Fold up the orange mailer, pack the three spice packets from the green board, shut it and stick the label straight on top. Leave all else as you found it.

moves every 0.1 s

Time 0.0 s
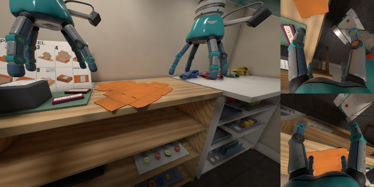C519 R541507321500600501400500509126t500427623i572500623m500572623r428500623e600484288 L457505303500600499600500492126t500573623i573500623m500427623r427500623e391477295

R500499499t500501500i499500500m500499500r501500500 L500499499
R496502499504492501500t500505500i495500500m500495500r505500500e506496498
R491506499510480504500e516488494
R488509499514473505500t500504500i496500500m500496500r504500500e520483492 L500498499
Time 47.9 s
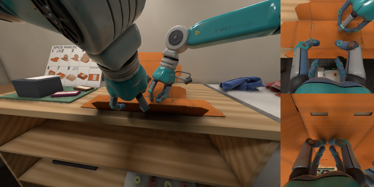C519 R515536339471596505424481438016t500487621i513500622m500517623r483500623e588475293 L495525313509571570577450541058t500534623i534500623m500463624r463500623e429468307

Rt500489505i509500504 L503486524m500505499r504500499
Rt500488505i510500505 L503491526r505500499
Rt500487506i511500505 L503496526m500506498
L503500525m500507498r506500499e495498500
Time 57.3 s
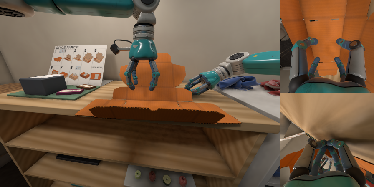C519 R556534356419557511487500401005t500491623i508500623m500509623r491500623e611497279 L502520325500600500439500579065t500540623i539500623m500461623r461500623e433466306

hold
hold
hold
hold
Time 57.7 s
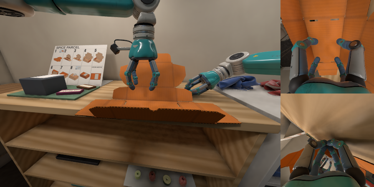C519 R556534356419557511487500401005t500491623i508500623m500509623r491500623e611497279 L502520325500600500439500579065t500540623i539500623m500461623r461500623e433466306

L495516496500497500500
L492534493500495500500
L493538495
L498532498500499500500
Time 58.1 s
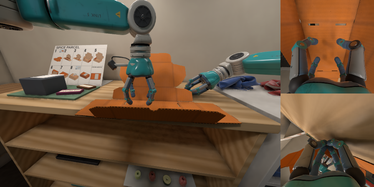C519 R556534356419558511487500401005t500491623i508500623m500509623r491500623e611497279 L500533324500600499436500577065t500540623i539500623m500461623r461500623e431472306

L500524499
L500517500
L500508500
hold
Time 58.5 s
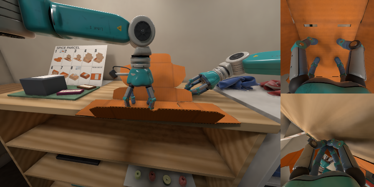C519 R556533356419557511487500401005t500491623i508500623m500509623r491500623e611497279 L500539324500600499436500576065t500540623i540500623m500461623r461500623e431476307

hold
Lm500499501
R499499499 Lr499500501
R493499495500497500500
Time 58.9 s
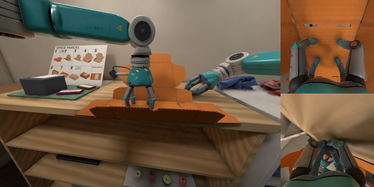C519 R555534356419557511487500401005t500491623i508500623m500509623r491500623e611497279 L500538324500600499436501576065t500540623i540500623m500461623r461500623e431476307

R489499489500495500500
R493495480 Li499500501
R500492472500499498500 Lm500498501r498500501
R500488469501500497500
